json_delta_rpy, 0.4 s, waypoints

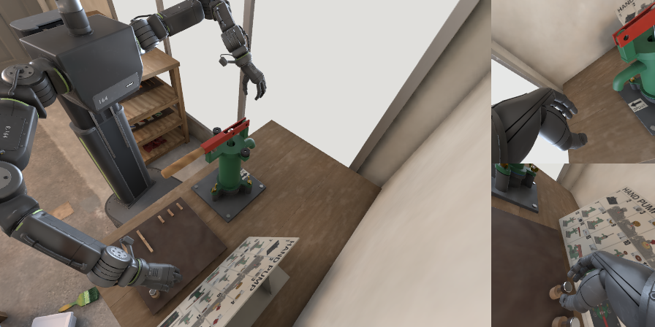R 612 -363 69, 0 0 -100, 84 54 0, 30, tips 13 19 104, 20 61 105, 5 62 105, -8 34 55, -18 33 50. L 523 279 310, 0 0 -100, -100 0 0, 35, tips 12 -16 105, 18 -63 105, 3 -63 105, -10 -63 102, -23 -64 91. Base. Camera 855 -434 839, -26 58 -77, 87 49 7

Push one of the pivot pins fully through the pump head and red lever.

{"right": {"position": {"x": -0.5, "y": 0.3, "z": -7.2}, "thumb": {"thumb_x": 0.0, "thumb_y": -1.3, "thumb_z": 0.1}, "index": {"index_x": 0.1, "index_y": -1.0, "index_z": 0.2}, "middle": {"middle_x": 0.0, "middle_y": -1.0, "middle_z": 0.0}, "ring": {"ring_x": 0.0, "ring_y": -1.0, "ring_z": 0.0}, "little": {"little_x": 0.0, "little_y": 0.1, "little_z": 0.9}}, "left": {"position": {"x": -0.1, "y": 0.0, "z": -0.2}, "grip": 0.44, "thumb": {"thumb_x": 0.2, "thumb_y": -0.3, "thumb_z": -0.5}, "index": {"index_x": -0.1, "index_y": 0.3, "index_z": 0.5}, "middle": {"middle_x": -0.5, "middle_y": 0.1, "middle_z": 0.0}, "ring": {"ring_x": 0.1, "ring_y": 0.3, "ring_z": -0.7}, "little": {"little_x": -0.1, "little_y": -0.1, "little_z": 0.0}}, "base": {"forward": 0.3, "left": 0.1, "turn_left": 0.0}}
